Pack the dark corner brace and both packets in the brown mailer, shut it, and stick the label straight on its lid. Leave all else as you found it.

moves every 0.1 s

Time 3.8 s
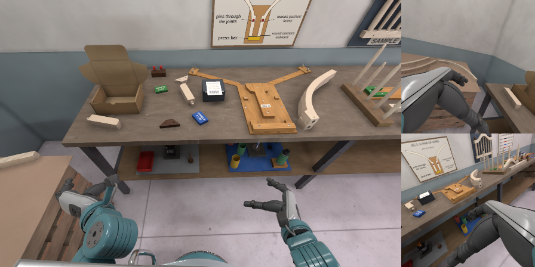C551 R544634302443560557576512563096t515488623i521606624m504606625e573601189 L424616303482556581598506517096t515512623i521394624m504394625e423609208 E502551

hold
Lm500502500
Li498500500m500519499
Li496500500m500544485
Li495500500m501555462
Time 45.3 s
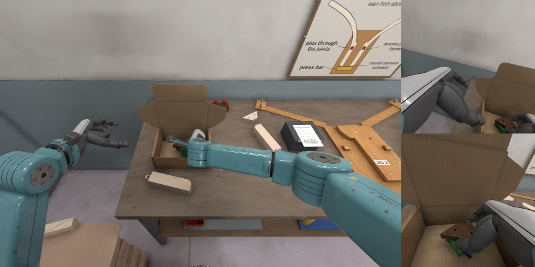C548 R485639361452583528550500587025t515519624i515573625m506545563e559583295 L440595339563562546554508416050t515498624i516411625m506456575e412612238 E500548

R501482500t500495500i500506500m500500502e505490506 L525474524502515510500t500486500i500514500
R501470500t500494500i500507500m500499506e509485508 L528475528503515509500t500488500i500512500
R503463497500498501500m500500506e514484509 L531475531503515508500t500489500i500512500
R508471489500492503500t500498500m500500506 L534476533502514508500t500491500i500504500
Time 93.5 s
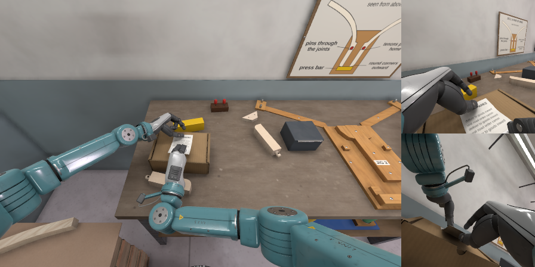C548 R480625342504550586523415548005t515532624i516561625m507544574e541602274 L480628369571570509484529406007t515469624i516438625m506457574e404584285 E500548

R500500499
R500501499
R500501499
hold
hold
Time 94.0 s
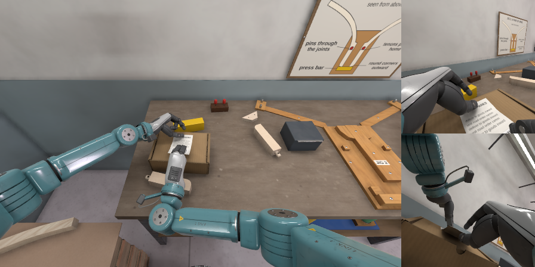C548 R480626342504550586523415548005t515532624i516561625m507544574e541603273 L480628369571570509484529406007t515469624i516438625m506457574e404585284 E500548

R500501498
R499501495
R499500491
R499500489
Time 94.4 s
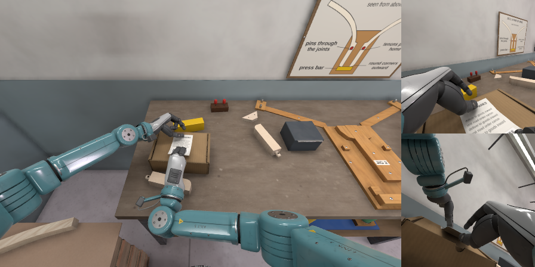C548 R480626340504550586523415548005t515532624i516561625m507544574e541603272 L480628369571570509484529406007t515469624i516438625m506457574e404585284 E500548

R499500487
R499500487500499499500
R500497494499498497500
R501494505498497493500
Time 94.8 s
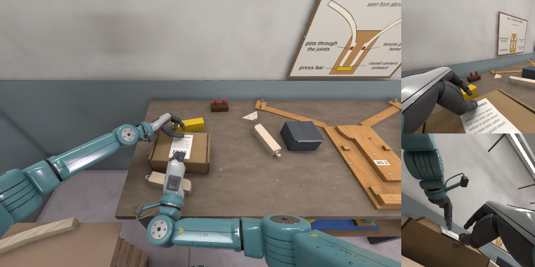C548 R480625335504551586521415549005t515532624i516561625m507544574e543604271 L480628369571570509484529406007t515469624i516438625m506457574e404585284 E500548

R502491514496495490500
R503491519495494489500
R503493527495495492500
R502498535495497496500e504488518
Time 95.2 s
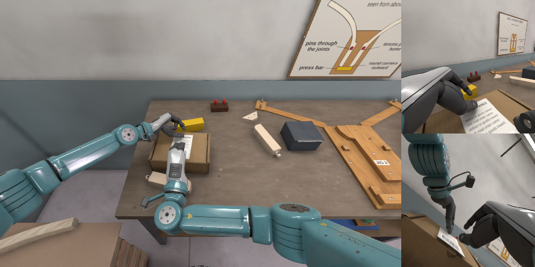C548 R481622343505555583506417555005t515532624i516561625m507544574e548602277 L480628369571570509484529406007t515469624i516438625m506457574e404585284 E500548

R502502539495499498500 Lt495504501
R503503538495500500500
R502509529496500501500
R501514518
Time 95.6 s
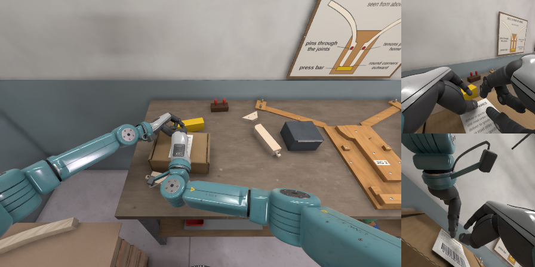C548 R482624357505561579504420560005t515532624i516561625m507544574e546597282 L480628369571570509484529406006t515469624i516438625m506457574e404584284 E500548

R500515508499500500500
R500512501
R499508492
R499505485t500498501
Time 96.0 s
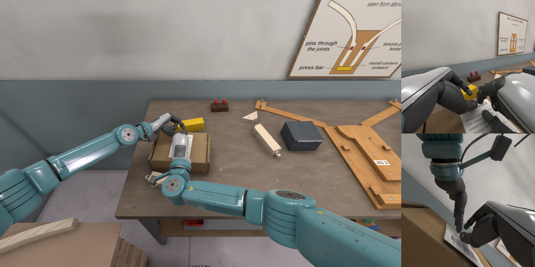C548 R482628358505561579504421561000t515537623i516561625m507544574e544598281 L480628369570570509484529406006t515468625i516438625m506457574e404584284 E500548

R499503481t500494502
R499503480t500492503
R499503479t500491503e505505495
R499503480t500491502
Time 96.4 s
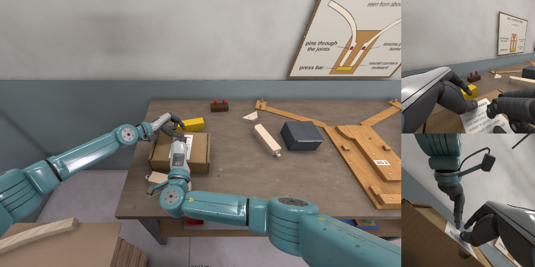C548 R481628350505561579504421561001t516537624i516561625m507544574e546600278 L480628369571570509484529406006t515468625i516438625m506457574e404584284 E500548

R499503480t500491502 Lt495504500
R499502481t499490502
R500493485t499489502
R500484491499500500500t499489502
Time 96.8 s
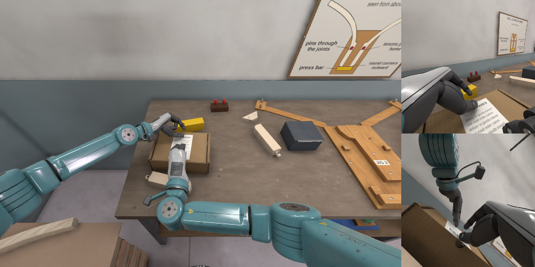C548 R481627343505561579504421561006t515531625i516561625m507544574e548602276 L480628369571570509484529406006t515468624i516438625m506457574e404585284 E500548

R500487496
Rt500503499
R500499500t500506499
hold
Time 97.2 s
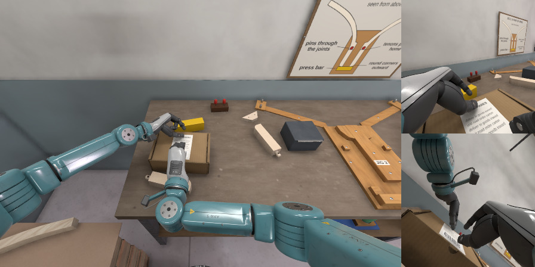C548 R481624341505562578504421562009t515529625i516561625m507544574e549602276 L480628369571570509484529406006t515468624i516438625m506457574e404584284 E500548

R500499501t500500499i499503500 L500502499t495509500i500496500
R500492501t500493500i499509500 L500492499t495516500i500490500
R501483500t500487500i500514500e505495507 L498480498500499500500t496524500i500485500
R506476497500499501500t500484500i500517500 L487471494498496498500t500522500i500483501e478489492
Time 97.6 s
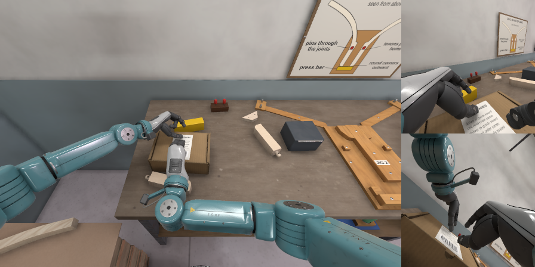C548 R481620341505562579504421562017t515524625i515569626m507544574e550601277 L480624369570571510484529406025t511482624i516429625m506457574e401581285 E500548

R513474495500497503500t500482500i500517500 L474471488495492496500t503515500i499483500e473500478
R522478493499496505500t500482500i500517500 L462476485492487495500t504512500i500483500
R529483491499495507500t500485500i500514500 L457480484492485495500t503507500
R533487489499494508500 L456483482492485494500
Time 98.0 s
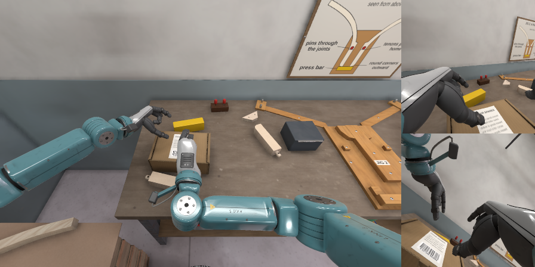C548 R489611338496563578506423563049t515503625i515591626m507544574e563600279 L466614363572567515502520402053t515500624i515408626m506457574e389582273 E500548

R534488488500494508500e547495495 L456484482491485494500i500498500
R534488488500494508500e547492494 L456484482491485494500
R533489489499494508500e546491491 L457484483492485494500t500499500
R529491491499495507500e539491490 L463486485493487494500
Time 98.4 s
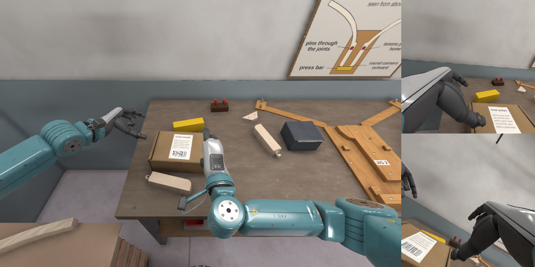C548 R503606333481562576509424565055t515499625i515594626m507544574e583598276 L447606356574563524525507403055t515501624i515406625m506457574e378578259 E500548

R523492492499496506500e530491491 L471489488494490496500
R513496496e517494495 L483494493496494498500
R505499499
hold
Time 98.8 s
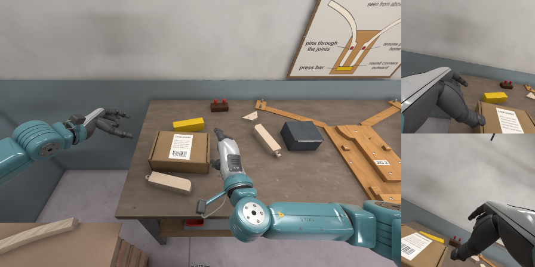C548 R509603331475562575511425566055t515499625i515594626m507544574e592595274 L438603353574562527535500406055t515500624i515406625m506457574e374574254 E500548

L500501501
hold
L500500500
hold
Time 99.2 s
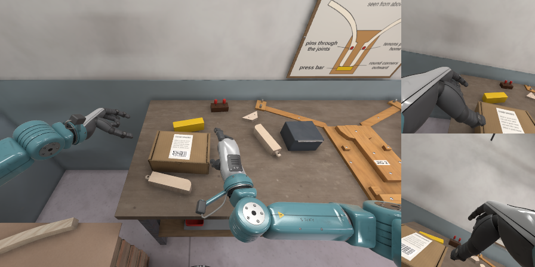C548 R509603331475562575511425566055t515499625i515594626m507544574e592595274 L438603353574562527535500406055t515500624i515406625m506457574e374574254 E500548

hold
hold
hold
hold
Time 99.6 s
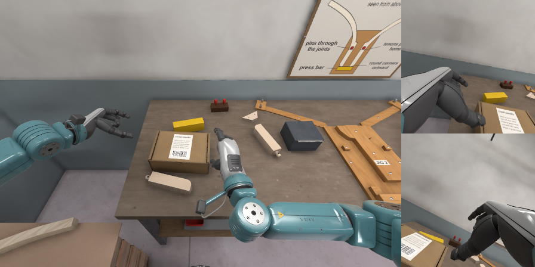C548 R509603331475562575511425566055t515499625i515594626m507544574e592595274 L438603353574562527535500406055t515500624i515406625m506457574e374574254 E500548

done
